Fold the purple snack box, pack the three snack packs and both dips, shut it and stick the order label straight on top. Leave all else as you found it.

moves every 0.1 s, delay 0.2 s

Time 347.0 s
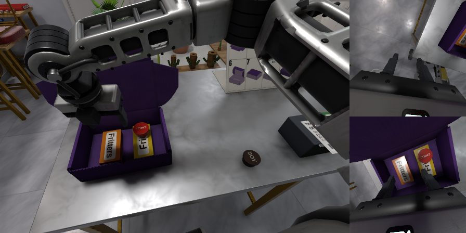C548 R458581316499597525600500503071e528516318 L402575273500600500596500529050e371525208

R551500496500532499500
R551501496500532499500
R551501496500531499500
R550501496500531500500
R550500495499532500500e541497497
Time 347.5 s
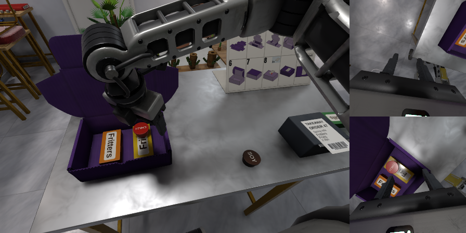C548 R485581315513597521586500448076e546514321 L402575273500600500596500529050e371525208

R550500495499532499500e541496494
R550500495500531499505
R550501495500531499504
R550500495500531499500
R549500495500531499500
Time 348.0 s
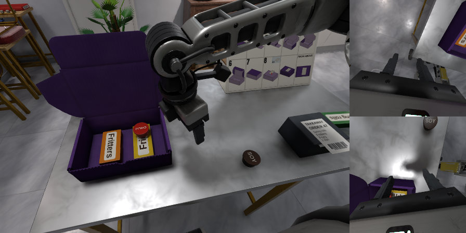C548 R511581312522597511544500410081e568513319 L402575273500600500596500529050e371525208

R548500495500531499500
R548500495500531499503
R548501495500530499500
R546502495500529499500
R539509496500525499500
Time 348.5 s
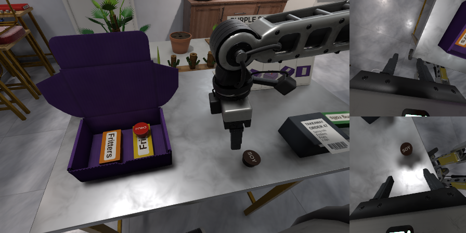C548 R537581310525597496487500401083e595517307 L402575273500600500596500529050e371525208

R529518497500519500500
R518530499500511500500e512510486
R509536500500505499504e504508497
R503525500e498506503
R500510500500500500497
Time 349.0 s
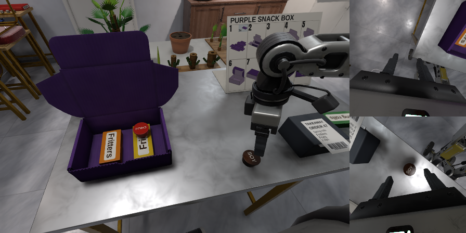C548 R555586308522597487450499413083e611525293 L402575273500600500596500529050e371525208

hold
hold
R500499500
hold
hold
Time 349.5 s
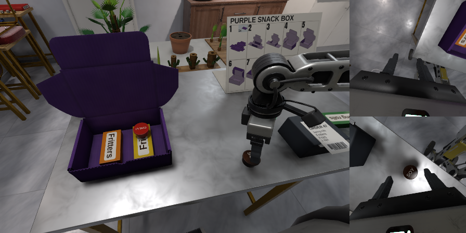C548 R556595308522596486448500414084e611527294 L402575273500600500596500529050e371525208

hold
R500518496500500500497
R500535492
R501538493500500500497
R500528498
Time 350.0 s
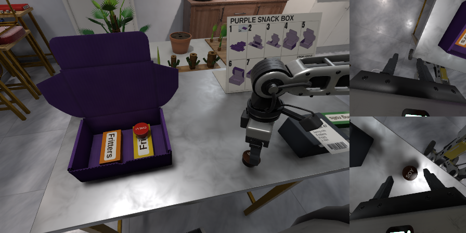C547 R556600307522597486448500414081e611528294 L402575273500600500596500529050e371525208

R500516500500500500497
hold
R500500500500500500497
hold
R500500500501500500497
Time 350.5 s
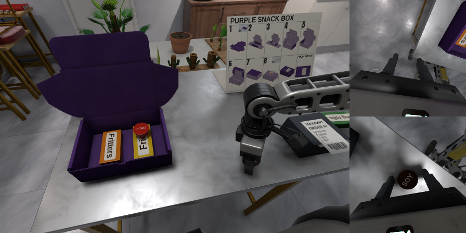C548 R556610306522596486448500414071e609531296 L402575273500600500596500529050e371525208

hold
R500500499500500500497
hold
R500500500500500500497
hold
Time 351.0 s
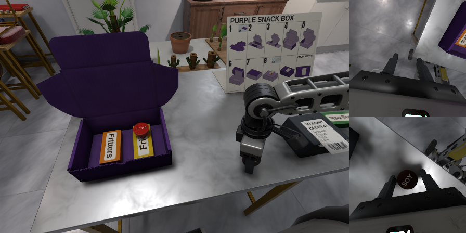C548 R556610306522597487448500414065e609531296 L402575273500600500596500529050e371525208

R500500500500500500497
hold
R500500500500500500497
hold
R500500500500500500497
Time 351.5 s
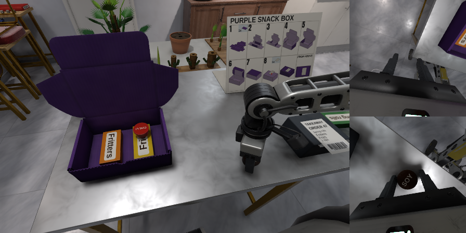C548 R556610306522597487448500414056e609531296 L402575273500600500596500529050e371525208

hold
R500500500500500500497
hold
R500500500500500500497
hold
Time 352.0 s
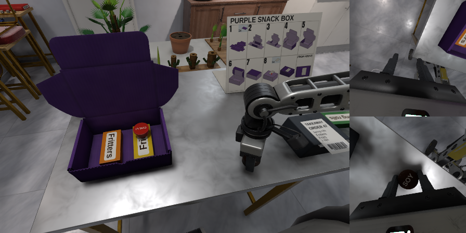C548 R556610306522597487448500414049e609531296 L402575273500600500596500529050e371525208

R500500500500500500497
hold
R500500500500500500497
R500500500500500500497
R500500500500500500497
hold
R500500500500500500497
hold
R500496500
R500478500
R500458501
R500448500e507486489
R499449500499499500500e504486493
R493457501499494500500e497485502
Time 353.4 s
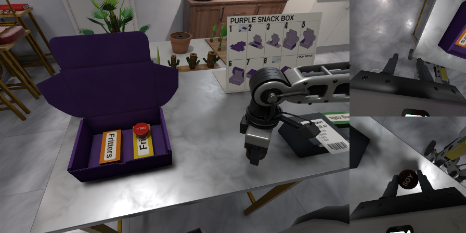C548 R556601306522597487448500414048e611530294 L402575273500600500596500529050e371525208

R486468502500488500500
R476481503500480499500
R469492504500474499500
R465498505499471500500
R464500505499469500500
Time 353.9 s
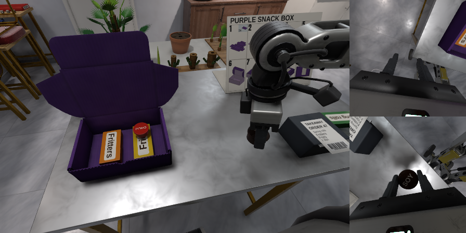C548 R549581307525597492468500405048e607521297 L402575273500600500596500529050e371525208

R463500505500469500500e462488526
R462500506500469501497e462489522
R462500506500470501497e463493519
R463501505500470500500e464496517
R463500505500469500497e465495513
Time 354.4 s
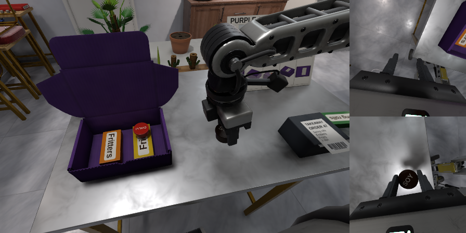C548 R529581310526596506525500403048e588515311 L402575273500600500596500529050e371525208

R462499505500469501500
R461500505500469501500
R462500505500469500500
R462500505500469500500
R461500504500470501500
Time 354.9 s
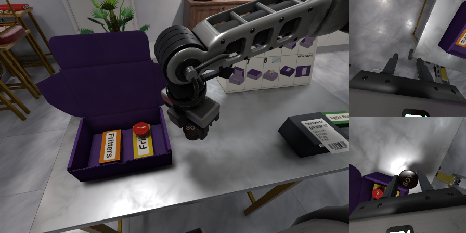C548 R509581312518597519573500432048e569513318 L402574273500600500596500529050e371525208

R461500504500470501500
R461500504500469500500e475499502
R461500504500469500500
R462500504500469501500
R466505503500472501500
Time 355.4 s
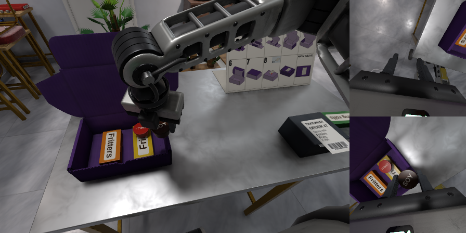C548 R488581314505597525598499482048e554513321 L402575273500600500596500529050e371525208

R471509502500477500500
R483507501500486500500
hold
R500500500
hold
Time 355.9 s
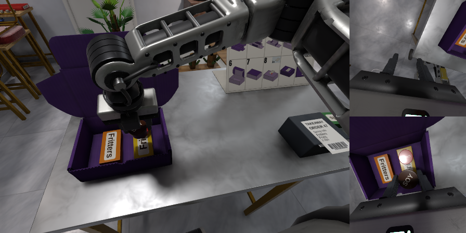C548 R474583315495597525598499520048e545516321 L402575273500600500596500529050e372525208

R500502500
R501514500
R501529500
R500537500500499500500
R500537500
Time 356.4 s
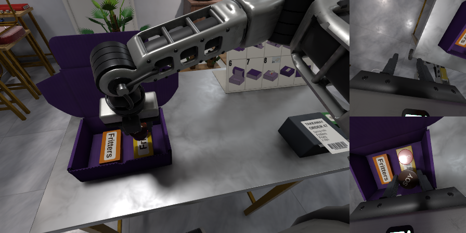C548 R474587315495597525598500521048e545518321 L402575273500600500596500529050e371525208

R500528500
R501518499500500500510
R500508499
hold
hold
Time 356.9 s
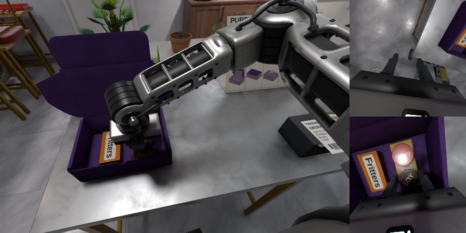C548 R474602315495597525598500521058e543526322 L402575273500600500596500529050e371525208

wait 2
R500477501
R502455501
R508449501500502500500
R517458503500505500506e520474496
R534474507500510500500
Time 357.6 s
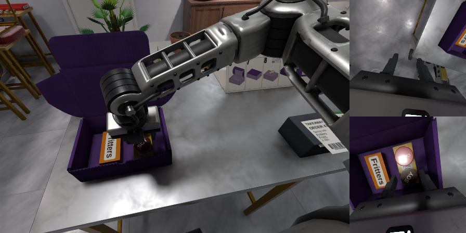C548 R474596315495597525598500521058e544522322 L402575273500600500596500529050e371525208

R551489511500514500500
R562497512500517500500
R565499513500518500500
R566501512500518499500
R566501512499518499506e560505476
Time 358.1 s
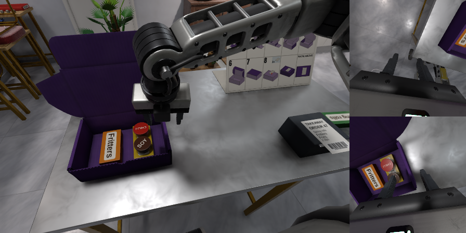C548 R495581319499597526600501502064e565515320 L402575273500600500596500529050e371525208

R566500513499518500500e559505469
R565500513500518500500
R566501512500518499500
R566501512500518499500
R566500512500518499500
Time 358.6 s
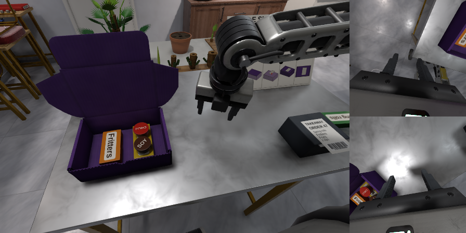C548 R526581326506597525596501473070e597518306 L402575273500600500596500529050e371525208

R566500513500518499505
R566500513500518499500
R566500513500518500500
R566500512500518500500
R566500512499518499500
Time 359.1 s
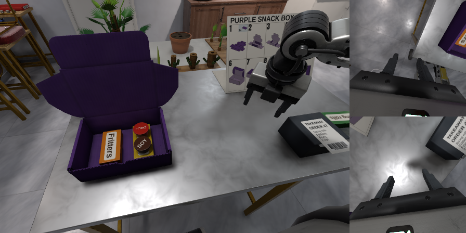C548 R561581332514597521582501443075e617529283 L402575273500600500596500529050e371525208

R566500513500518499500
R565500513500518499503
R565500512500518499500
R565500512500518499500e500504496
R565500512500518499500e499502501
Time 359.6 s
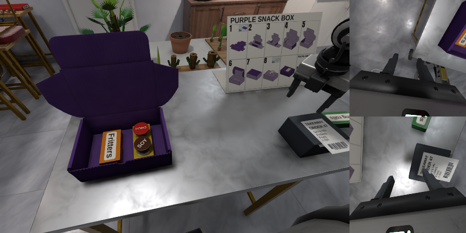C548 R599581339520597514556501417078e623535269 L402575273500600500596500529050e371525208

R566500512500518500504e498498506
R565499513500518499500e496494513
R563501513500517499500
R555507512500515499500
R544515509501512499500
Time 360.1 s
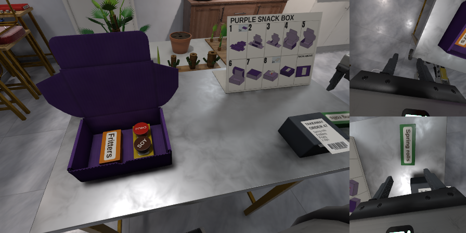C547 R633581345523597506526500403082e623534270 L402575273500600500596500529050e371525208

R527529506501507499500
R512538504500503499505
R503527503
R500510502501500499497
hold
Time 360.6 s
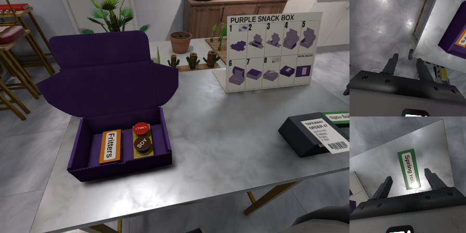C548 R653592349524597501508499400087e619532279 L402574273500600500596500529050e371525208

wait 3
R500500500
hold
hold
R500518497500500500494
R500535494500501500500
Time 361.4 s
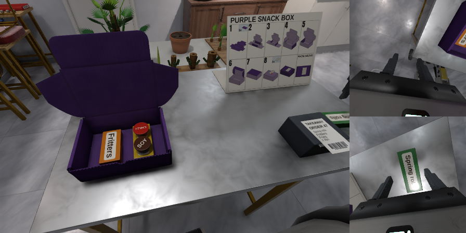C548 R653595349524597502508500400084e619533279 L402575273500600500596500529050e371525208

R501538495500501500496
R500528499
R500515500500500500500
hold
R500501500
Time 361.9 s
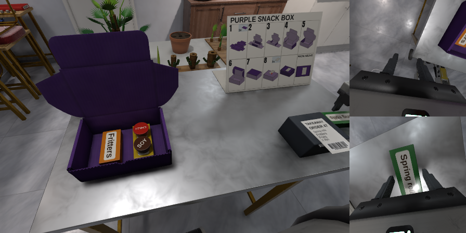C548 R653607348525597502507500400074e619534281 L402574273500600500596500529050e371525208

R500500500500500500494
hold
R500500500500500500494
hold
R500500500500500500494
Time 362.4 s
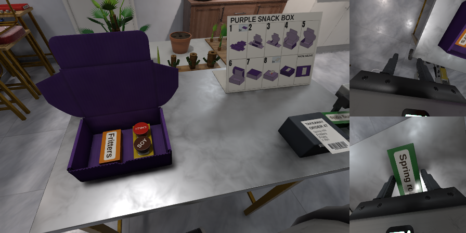C548 R653610347525597502507500400068e618534281 L402575273500600500596500529050e371525208

hold
R500500500500500500494
hold
R500500500500500500494
hold
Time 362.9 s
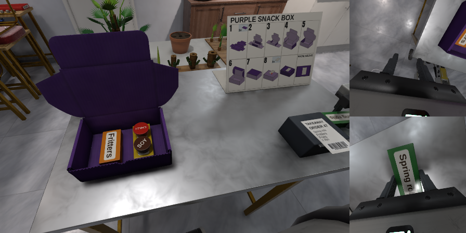C548 R653610347525597502507500400057e618534281 L402575273500600500596500529050e371525208

hold
R500477500
R499455500
R499444500
R498447500
R488457498500497500500
R475468496500494500500
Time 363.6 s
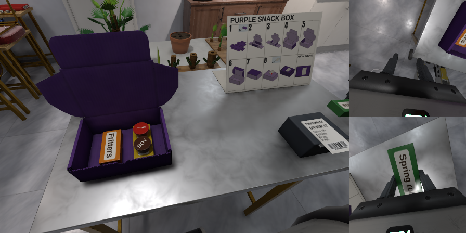C548 R653592348524597502507500400057e620533278 L402575273500600500596500529050e371525208

R459482494499490500500
R445493493499487500500
R438499492500485500500
R437500491500484501500
R436501490499484501500
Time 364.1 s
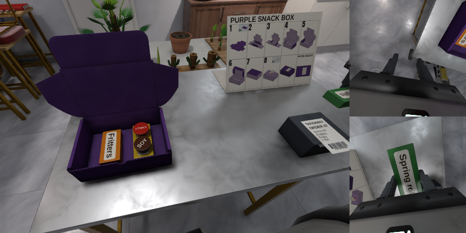C548 R633580345525597506523500403057e623534271 L402574273500600500596500529050e371525208

R436501491499485501500
R436501491499485501500
R436501491499485501500
R435501491500485501500
R435501491500484501500
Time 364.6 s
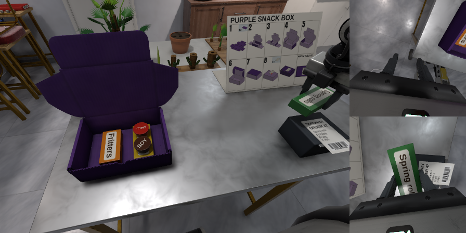C548 R600580340522597512550500413057e623533270 L402574273500600500596500529050e371525208

R436501491500484501500
R436500491499485501500e484488534 Le501500500
R436500491499485500500e480485538
R436499491500485500500e475485540
R436501490500484501500e468486541
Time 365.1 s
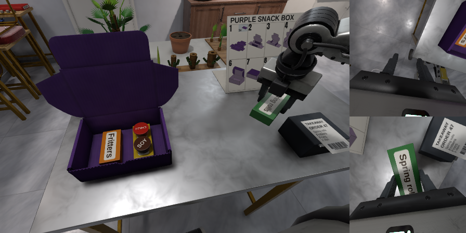C548 R566581335517597517572500430057e618530283 L402575273500600500596500529050e371525208

R437500491500484501500
R437500491500485500500
R436500491499485501500
R436500491499485501500
R437500491500484501500e446491529
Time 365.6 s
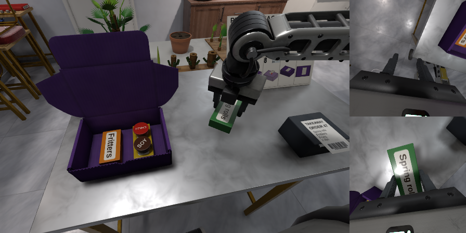C548 R533581330512597522588499453057e600523305 L402575273500600500596500529050e371525208

R437500491500484500500
R437499491500485500500
R437499491500485501500
R437499491501485501500
R437499491500485501500
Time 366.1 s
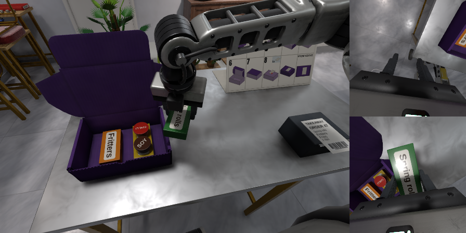C548 R499581325506597523598499480057e570519320 L402574273500600500596500529050e371525208

R436499491500484501500
R437500491500484501500
R438501491501485501500
R443504492501486501500
R452507494500488500500
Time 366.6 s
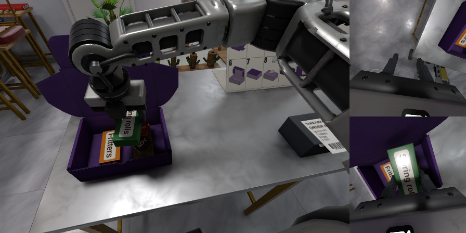C548 R466581319499597524600499508057e540520321 L402574273500600500596500529050e371525208

R473506498500493500500
R491503501
R500500502
hold
R500501501
